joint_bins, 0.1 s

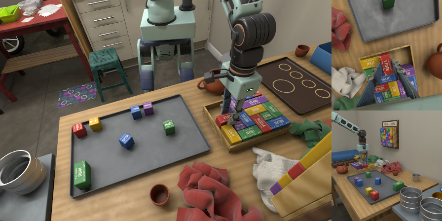R joints -27 51 -9 73 8 57 88, 596 231 872, 0 0 -100, -94 -33 0, 34. Torso joints 335. Camera 982 67 1352, -65 -7 -75, -2 100 -8

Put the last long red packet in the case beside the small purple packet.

128 128 128 128 128 128 130 81 128
